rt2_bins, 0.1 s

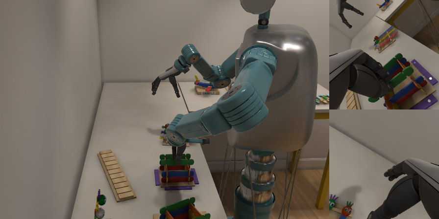R 456 -122 952, 0 0 -100, 100 0 0, 96, tips 15 -12 123, 21 106 124, 4 106 125. L 293 278 863, 3 -7 -100, -38 92 -8, 0, tips 15 -40 124, 23 -53 126, 6 -54 126. Base. Camera 56 1287 1508, 25 -88 -40, -96 -28 2

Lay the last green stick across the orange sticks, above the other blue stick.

0 128 128 128 128 128 128 0 128 128 128 128 128 128 128 128 128 128 128 128 128 128 128 255 128 128 128 128 128 128 128 128 128 128 128 128
